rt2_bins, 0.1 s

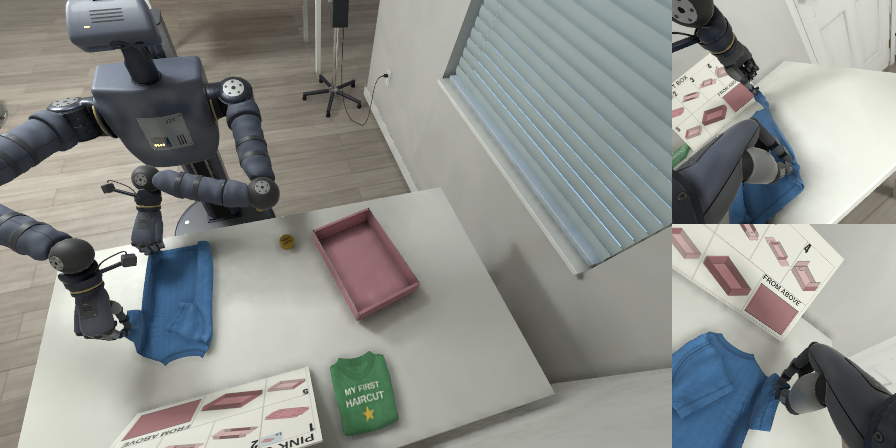R 655 -142 883, 3 3 -100, 100 -6 3, 0, tips 18 39 123, 16 53 124, 7 45 63, -10 43 56, -22 41 51. L 420 -110 836, 12 -13 -98, -97 22 -14, 0, tips 12 -41 125, 17 -53 126, 6 -45 63, -10 -43 56, -22 -42 52. Base. Camera 955 269 1677, -50 18 -85, 27 96 5

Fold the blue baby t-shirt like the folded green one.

0 128 133 129 119 130 128 254 128 128 128 128 128 128 128 128 128 128 128 128 128 128 128 128 130 128 121 128 128 255 128 128 128 128 128 128 128 128 128 128 128 128 128 128 128 128 128 128
